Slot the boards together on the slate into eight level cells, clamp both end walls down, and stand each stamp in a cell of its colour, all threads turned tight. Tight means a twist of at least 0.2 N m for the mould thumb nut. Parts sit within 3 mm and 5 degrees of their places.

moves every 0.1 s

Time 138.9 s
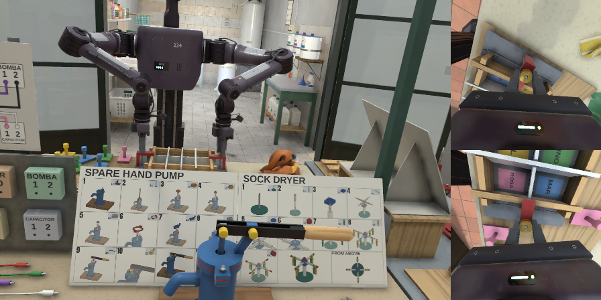C520 R422644618500600500523500403025e360536604 L507644626500600500540500408025e564541657

R498502500500555500500 L498501500500558500500e498496495
R498502500500555500500 L498501500500558500500
R498502500500555500500e496511502 L498501500500558501500
R498502500501554500500 L498501500500558500500e500504500
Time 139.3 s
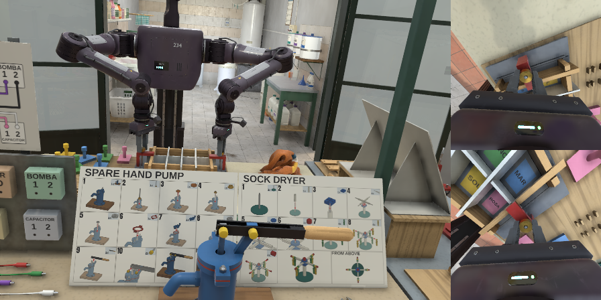C520 R422644618501600500444500417025e358541605 L507644626500600500455500411025e564540656

R498502500501555500500e496509502 L498501500500558500500
R498502500500555500500e498506501 L498501500500558500500
R498502500500555500500 L498501500500558500500
R498502500501555500500 L497501500500558500500e499503499
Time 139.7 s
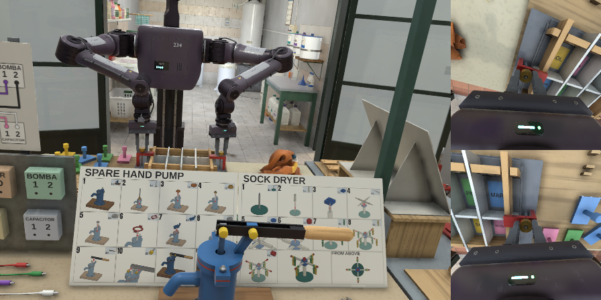C520 R422644618501600500401501485025e356544606 L507644626500600500403500477025e564540656

R498502500501555500500 L497501500500558500500
R498502500500555501500e499510501 L497501500500559500500
R498502500500555501500 L497501500500559500500
R498502500501555500500e501503501 L497501500500558500500
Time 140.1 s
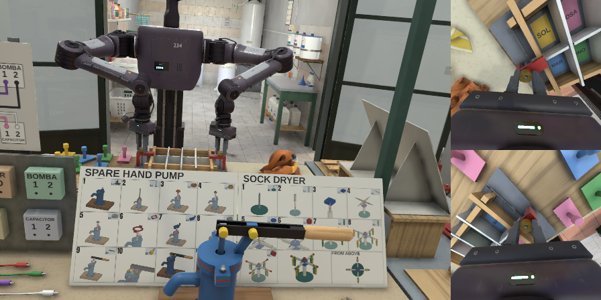C520 R422644618501600500422501563025e354549607 L507644626500600500421500561025e564540656

R498502500501554500500e503497499 L497501500500558500500e500504501
R498502500501554501500 L497501500500558501500
R498502501501555501500e500505500 L497501501500558501500
R498502501501555500500e500504501 L497501501500558500500
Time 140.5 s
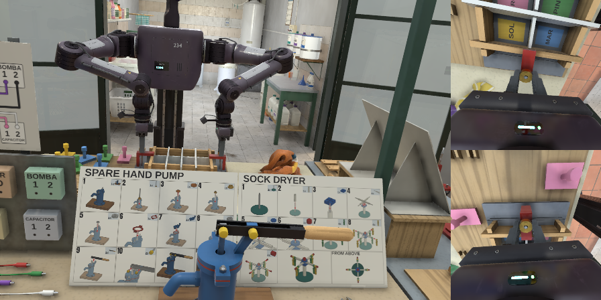C520 R422644618501600500494500600025e354549607 L507644626500600500496500600025e564541656

R498501501501555500500e502499500 L497501501500556500500
R498501501501555500500e503496499 L497501501500547501500
R498502501501553500500 L497501501500536500500
R498502501501544500500 L497501501500520500500
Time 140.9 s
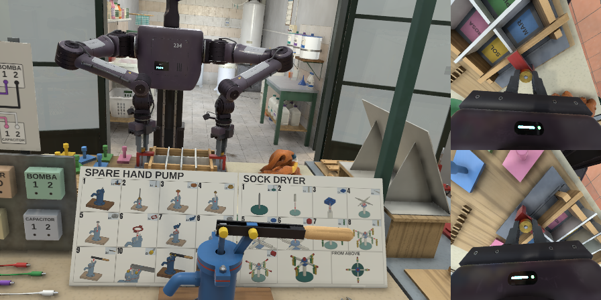C520 R422644618500600500569500573025e354549607 L507644626500600500562500579025e564539655

R498502501501533500512 L497501501500507501512
R498502501500518500500
R498502501500506500500
hold
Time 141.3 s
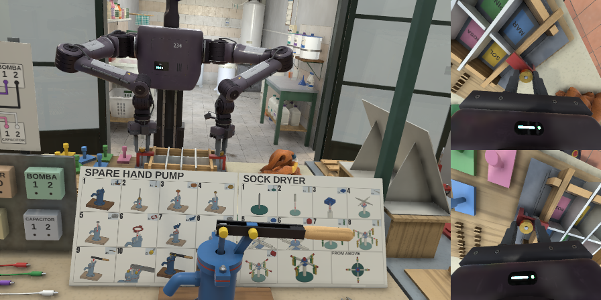C520 R422645618500600500588500548037e354551607 L506644626500600500566500575028e564539655

L499500501
hold
R500498501500498500500 L500499501500498500500
R500498501500487500500e500494498 L500498501500486500500
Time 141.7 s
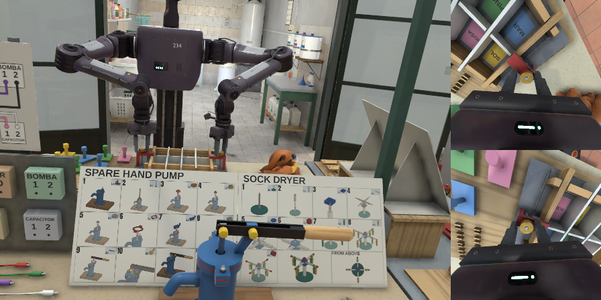C520 R422645618500600500587500549037e354551607 L506645626499600500565500576037e564539656

R499498501500473500500 L499498501500472500500
R499499501500458500500 L499499501500459500500
R499499501500448499500e503490498 L499499501500448499500e500502499
R499499501500444499500 L500499500500444499500
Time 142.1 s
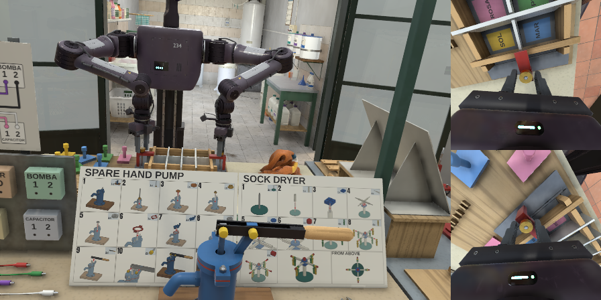C520 R422644618501600500545500589037e355547606 L506644626500600500511500599037e564540656

R499500501500442500500 L499499500500443500500
R499500501500442500500e506489497 L499500501500442500500e500503500
R499499500499443500500 L500500501500442500500
R499500501500443499500e505487497 L499499501500443500500
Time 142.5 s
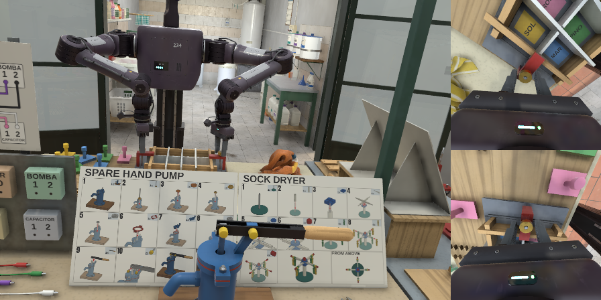C520 R422644618500600500460500592037e357542605 L506644626500600500431500572037e564542657

R499500501500443499500 L499499501500443500500e500502500
R499499501499443500500 L499499501500443500500
R499499501499442500500 L499500501500443500500
R499500501500442500500 L499500501500442500500
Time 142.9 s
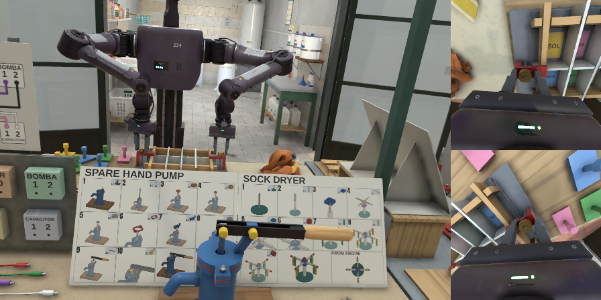C520 R422644618500600500404500527037e360537604 L506644626499600500400499493037e565544658

R499499500500443500500e507487499 L499499501500442499500e499502497
R500500501500443499500 L499499501501443499500
R499500501500443499500 L499499501500443500500
R499499501500443500500e503497500 L499500501500443500500
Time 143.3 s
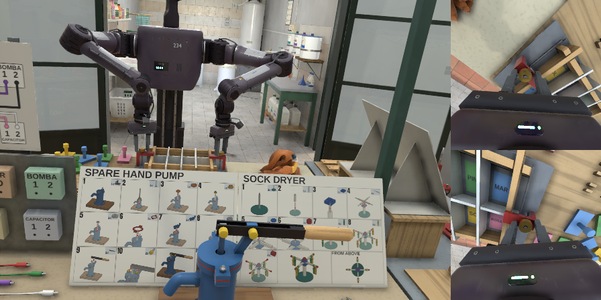C520 R422644618501600500418501443037e363532604 L506644626500600500442500419037e565545659

R499499501500443500500 L499499501500443500500e499502499
R499500501500443499500e498501500 L499499501500442500500
R499500500500442499500 L499499501500442500500
R498500501500442500500e498503500 L499500501500443500500
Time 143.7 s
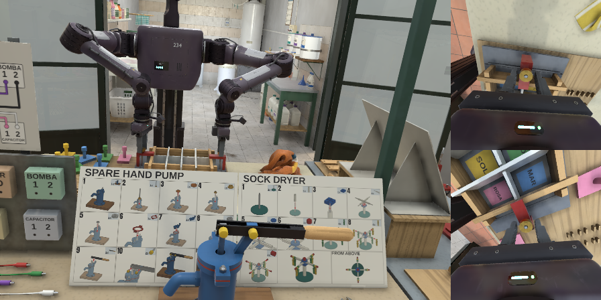C520 R422645618500600501491501400037e364531604 L506644626499600500526500403037e565546659

R499499500499443500500 L499500501500443500500
R499500501500443499500e500500500 L499499501501443500500e499501497
R500499501500442499500e498501500 L499499501501443500500
R499499501500443500500 L499499500500443500500
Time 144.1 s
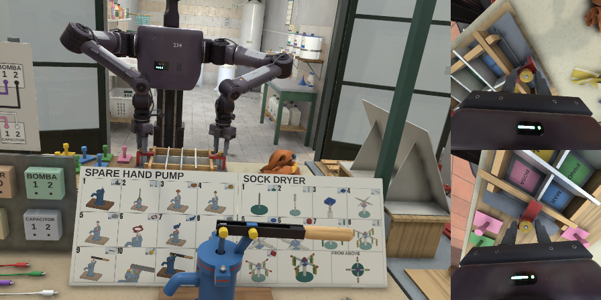C520 R422644618501600500571500430037e363531604 L506644626499600500591501458037e565547660

R499500501499445500500 L499500500500444500500
R499500501500454500500 L500500501500453500500
R499499501500465500463 L499499501500465500463
R499499501500481500500 L499499501500481500500
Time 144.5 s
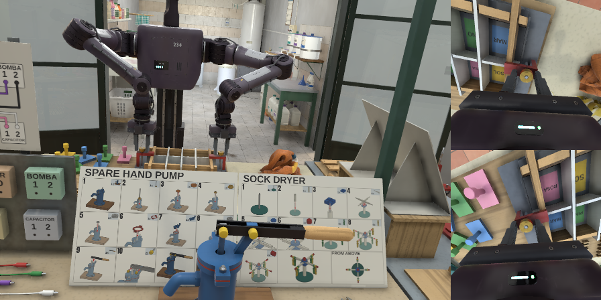C520 R422644618500600500600500492037e367527603 L506644626499600500596501527037e565548661

hold
hold
hold
hold
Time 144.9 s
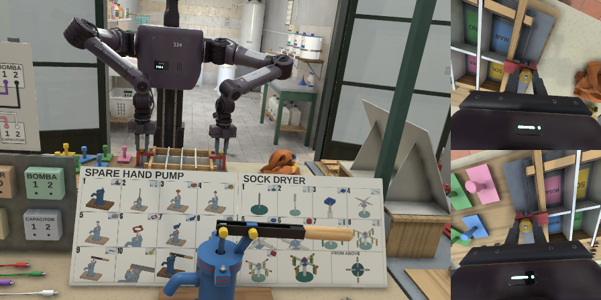C520 R422644618500600500600500498027e367527603 L507644626499600500595501532027e565548661

R498500501500500499500
hold
hold
R498500501500513500500 L498499501500514500500
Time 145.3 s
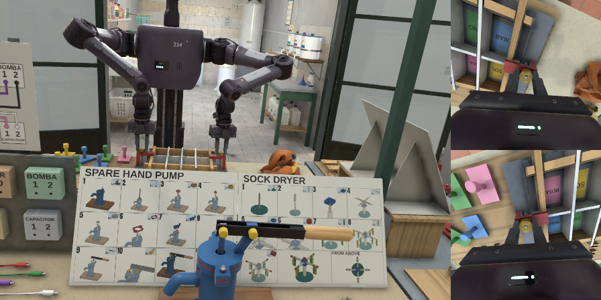C520 R422644618500600500600500498026e366527603 L507644626499600500595501532027e565548661

R498500501500527500500 L498499501500529500500
R498501501500539500500 L498499501500542500500
R498501501500549500500 L498499501500551500500e499496495
R498501501500553500500 L498499500500556500500
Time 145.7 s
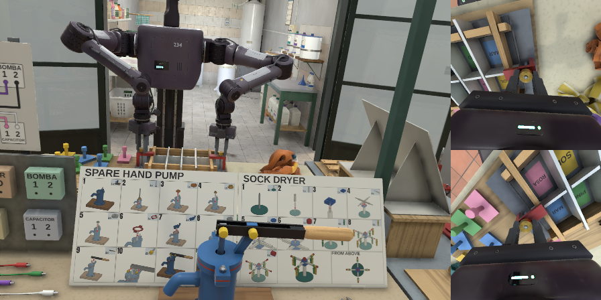C520 R422644618501600500583500444026e363531604 L507644626500600500596500473027e565547660

R498501501500554500500 L498499500499557500500
R498501501500554500500e494512501 L498499500499557500500
R499501501501554500500 L497499501500557500500e499496495
R498501501501554500500 L497499501500557500500
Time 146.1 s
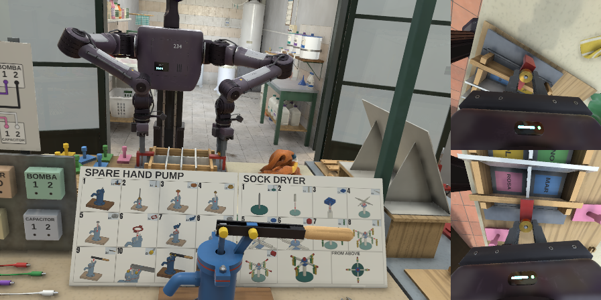C520 R422644618501600500515500401026e360537604 L507644626500600500542500409027e565547659

R498501500500554500500 L497499500500558500500
R498501500500554500500 L497499500500557501500
R498501500501554500500 L497499501500557501500e501496499
R498501500501554500500 L497499501500557501500
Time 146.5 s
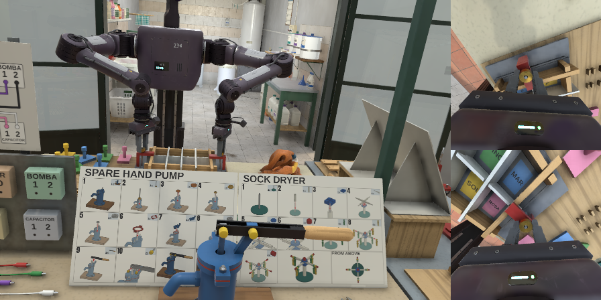C520 R422644618501600500438500422026e356542605 L507644626500600500457500410027e565545658

R498501500501554501500e499509501 L497499501500557500500
R498501500500555501500 L497499501500558500500
R498501500500554500500 L497499501500558501500e500495498
R498501500500554500500 L497499501500557501500
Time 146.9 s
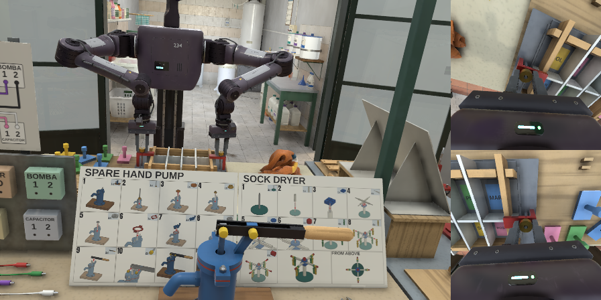C520 R422644618501600500400501493026e355546606 L507644626500600500403500475027e565544658

R498501500500554500500 L497499501500557501500
R498501500500554500500e501501500 L498499501500557501500
R498501500500554501500e504496498 L498499501500557501500e499496497
R498501500500554501500 L498499501500557501500
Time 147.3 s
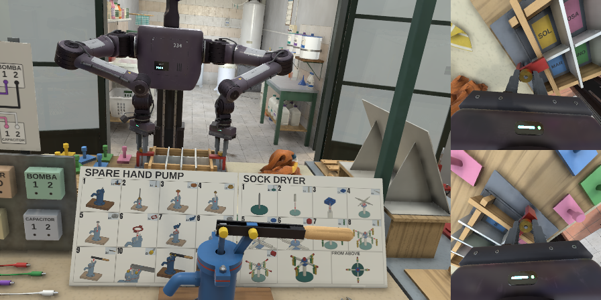C520 R422644618501600500427500569026e354548607 L507645626500600500418500558027e564542657

R498501500500554500500e501500500 L497499501500557501500
R498501500500554500500e504496499 L497499501500557501500
R498501500500554501500 L497499501500557501500
R498501500501554500500e499504501 L498499501500557500500e499494496
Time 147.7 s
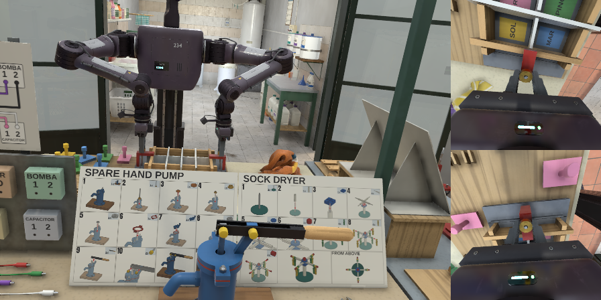C520 R422644618500600500501500600026e354549607 L507645626500600500492500600027e564541656

R498501501501554500500e503496499 L498499501500556500500
R498500501500554500500 L498499500500546500500
R498500501500552501500 L498499500500534500500
R498500501500543501500 L498499501500519500500
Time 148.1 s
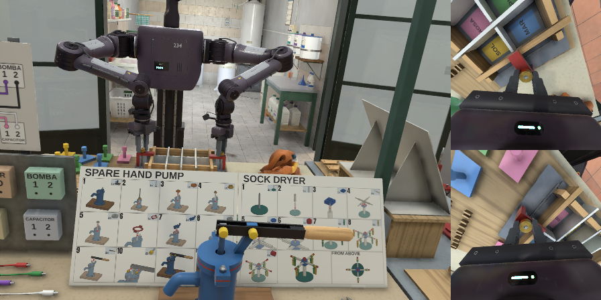C520 R422645618500600500574500568026e354550607 L507645626500600500558500582027e564539655

R498500500500532500511e498504501 L498499501500506500510
R498500500500518500500
R498500500500506500500
hold
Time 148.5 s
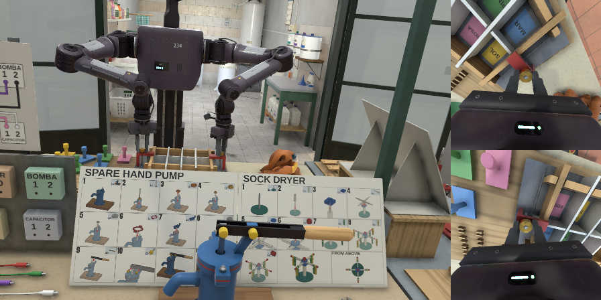C520 R422645618500600500591500542026e353551607 L506645626500600500562500578031e564539655

hold
R500500501
R500500501500498500500 L500500500500498500500
R500499501500486500500 L500500501500487500500
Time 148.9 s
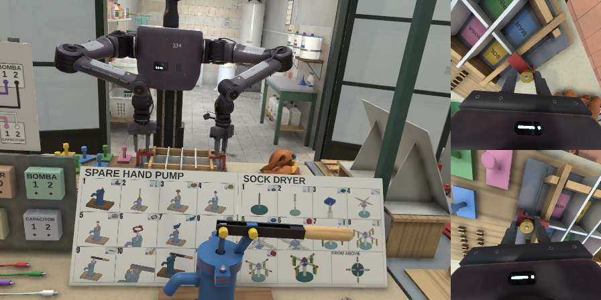C520 R422645618500600500590500543037e353551607 L506645626500600500561500579037e564539655

R500499501500472500500 L499499501500472500500
R500499501500459499500e503491498 L499499501500458500500
R499500501500448499500 L499499501500448500500
R499500501499443500500 L499499501500444500500
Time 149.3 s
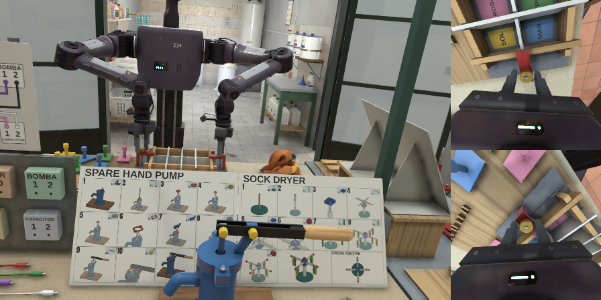C520 R422645618501600500560499580037e354548607 L506644626500600500517500599037e564541656

R499499501499443500500e506489497 L499500501500443500500e500502499
R499499501500443500500 L500500501500442500500
R499500501500442500500e505488497 L499499501500442500500
R500500501500442499500 L499499501500443500500
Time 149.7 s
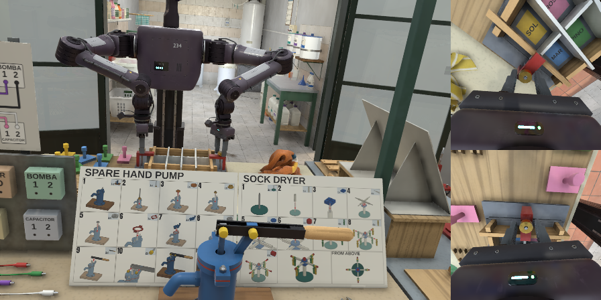C520 R422645618500600500466500594037e357543605 L506645626499600500427499568037e565542657

R499499501500443499500 L499499501500443500500
R498499501500443500500e507486498 L499499501500442500500
R499499501499443500500 L499499501500442500500
R500499501500443500500 L500500501501443500500e499501498
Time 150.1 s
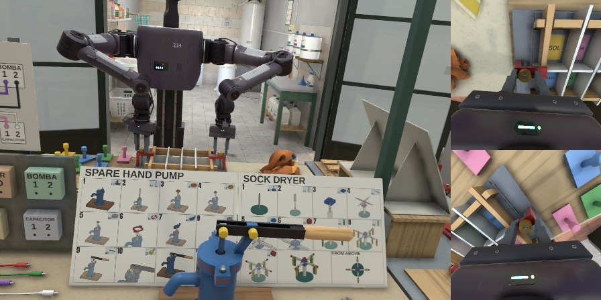C520 R422645618500600500406500534037e360538604 L506644626499600500401499487037e565544659

R499500501500442500500 L500500501501443500500
R499500500500442499500 L499499501500443499500
R499499501500443499500e508487500 L499499501500442499500
R499499501500443499500e504493500 L498499500500443500500e499501498
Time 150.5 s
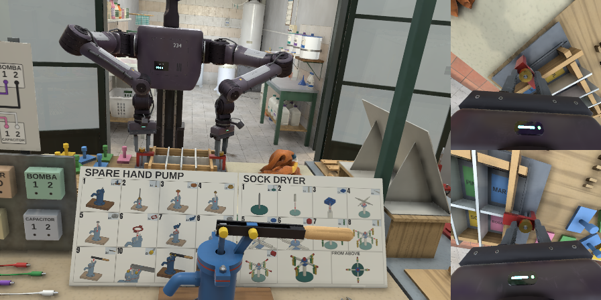C520 R422645618500600500409500459037e363532604 L506645626500600500437500422037e565546659

R499499501500442500500 L499499501500443500500
R499500500500443499500e500499500 L499499501500443500500
R499500500500443499500e497504501 L499500502501442500500
R499499501499443499500 L499499500500442500500e498502498
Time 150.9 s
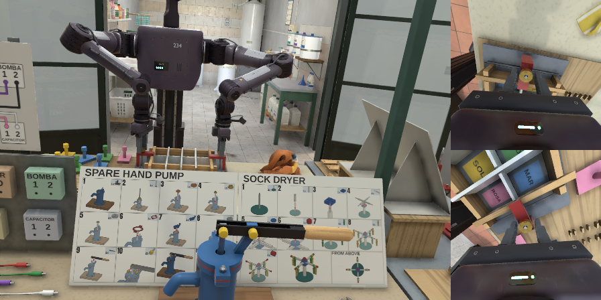C520 R422645618500600501474501404037e363532604 L506645626499600500520500402037e565547660

R499499501499443500500e501501499 L499499501500443500500
R499500501500442500500 L499499501500443500500
R499501501500442500500e497503500 L499500501500443500500
R499499500500443499500 L499500501501443500500
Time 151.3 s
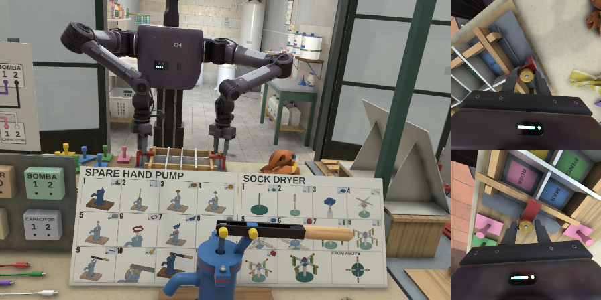C520 R422645618500600500566500425037e364532603 L506645626499600500593500462037e565547660

R499499501500445500500 L499499500501444500500
R499499501500454500500 L499499501500453500500
R499500501500465500463 L500499501500465500463
R499500501500481500500 L499499501500481500500
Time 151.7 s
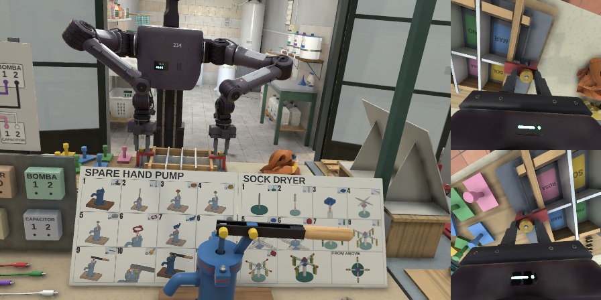C520 R422645618500600500599500486037e366528603 L506644626499600500595501532037e566549661

hold
hold
hold
hold
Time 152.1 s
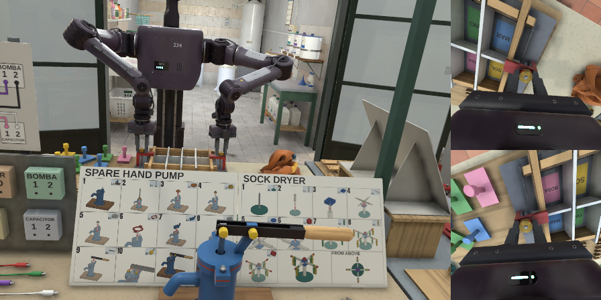C520 R422645618500600500600500491027e366528603 L507645626500600500593500537027e565549661

hold
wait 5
R498500500500513500500 L498499500500514500500e500496496
R498500500500528500500 L498500500500529500500
R498500500500542500500 L498500500499542500500
